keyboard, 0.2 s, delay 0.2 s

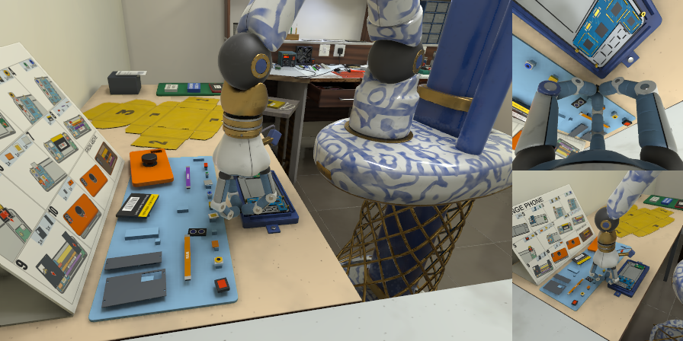R -15 326 452, -1 100 -1, 38 -1 -92, 6, tips 0 -11 132, 10 6 132, -9 5 132. Base. Camera 360, 2 47 88, 100 -5 0

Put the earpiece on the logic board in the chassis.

> d16 f2 w11 e3 x6
